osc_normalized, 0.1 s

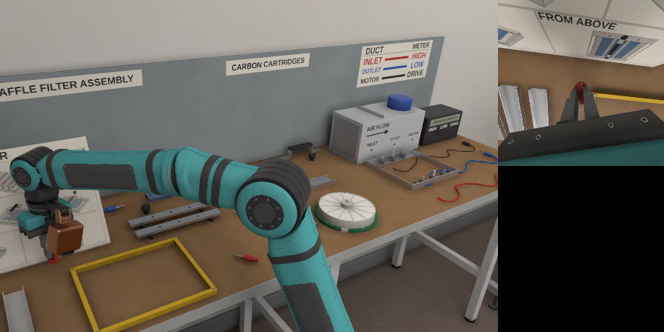R 788 272 65, 0 0 -100, 3 -100 0, 11. Base. Camera -129 664 743, 56 -70 -44, -77 -64 4

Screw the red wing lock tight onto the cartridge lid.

[-0.065, -0.123, 0.079, -0.004, 0.006, -0.054, 0.99, 0.000, 0.000, 0.000]
